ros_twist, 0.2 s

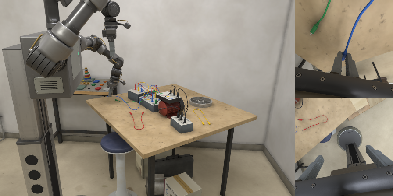R 311 54 524, 0 0 -100, 0 -100 0, 110. L 246 665 83, -29 5 -95, -31 -95 5, 10. Base. Camera 366 -1183 709, 10 94 -34, 99 -10 0

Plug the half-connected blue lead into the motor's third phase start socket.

right_twist: {linear: {x: 0.000, y: 0.000, z: 0.000}, angular: {x: 0.00, y: 0.00, z: 0.00}}
right_gripper: {position: 0.110}
left_twist: {linear: {x: 0.067, y: -0.124, z: 0.089}, angular: {x: -0.37, y: -0.57, z: 0.02}}
left_gripper: {position: 0.000}
cmd_vel: {linear: {x: 0.000, y: 0.000}, angular: {z: 0.00}}
